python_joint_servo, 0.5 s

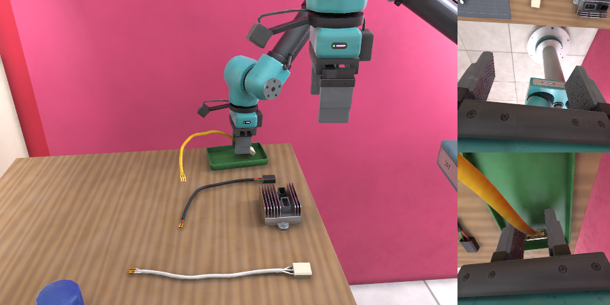R joints -13 51 93 -31 40 23, 698 -129 38, 7 1 -100, 24 -97 0, 29. L joints -11 16 101 -21 69 19, 550 291 328, 0 0 -100, 0 -100 0, 94. Camera 640 866 548, 8 -88 -47, -100 -7 -3
right.servo_j([-0.218, 0.888, 1.631, -0.546, 0.703, 0.398])
right.gripper.move(0.029)
left.servo_j([-0.191, 0.272, 1.756, -0.369, 1.206, 0.340])
left.gripper.move(0.094)

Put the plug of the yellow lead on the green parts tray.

right.servo_j([-0.210, 0.922, 1.602, -0.552, 0.694, 0.396])
right.gripper.move(0.028)
